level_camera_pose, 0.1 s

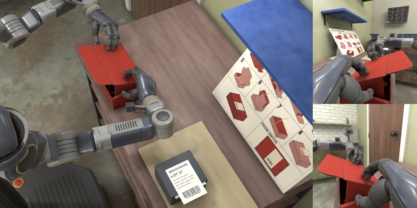R -100 1022 734, -63 62 46, 19 -45 87, 45, tips 15 18 124, 24 75 125, 6 79 125, -10 40 66, -21 39 59. L -186 1023 898, 3 62 -78, -83 46 33, 38, tips 15 -23 124, 23 -72 125, 6 -79 125, -10 -40 64, -22 -39 58. Base. Camera 1878, 0 84 54, 100 0 0
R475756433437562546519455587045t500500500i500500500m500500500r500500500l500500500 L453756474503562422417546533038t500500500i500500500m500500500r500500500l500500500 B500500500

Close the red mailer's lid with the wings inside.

R475756433437562546519455587043m500496500l500500499 L454756474503562422417545533021t500497499i500501500m500505500r500500497l501499498
